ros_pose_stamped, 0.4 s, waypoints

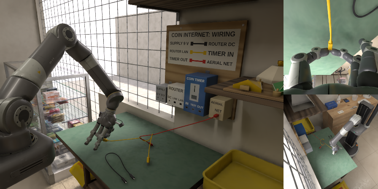R 542 90 818, -17 23 -96, -98 -14 14, 5, tips 0 -17 158, 30 95 177, 0 11 160, -30 102 174. Camera -170 -693 1384, 79 55 -27, 58 -82 0
pose: {position: {x: 0.5415, y: 0.0901, z: 0.8175}, orientation: {x: -0.741, y: 0.655, z: 0.142, w: 0.032}}
gripper: {position: 0.0045}
thumb: {thumb_x: 0.0000, thumb_y: -0.0168, thumb_z: 0.1579}
index: {index_x: 0.0303, index_y: 0.0945, index_z: 0.1765}
middle: {middle_x: 0.0000, middle_y: 0.0110, middle_z: 0.1595}
ring: {ring_x: -0.0303, ring_y: 0.1018, ring_z: 0.1741}

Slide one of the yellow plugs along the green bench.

pose: {position: {x: 0.5433, y: 0.1007, z: 0.8174}, orientation: {x: -0.741, y: 0.655, z: 0.143, w: 0.033}}
gripper: {position: 0.0000}
thumb: {thumb_x: 0.0000, thumb_y: 0.0012, thumb_z: 0.1449}
index: {index_x: 0.0303, index_y: 0.0944, index_z: 0.1766}
middle: {middle_x: 0.0000, middle_y: -0.0150, middle_z: 0.1415}
ring: {ring_x: -0.0303, ring_y: 0.1084, ring_z: 0.1693}
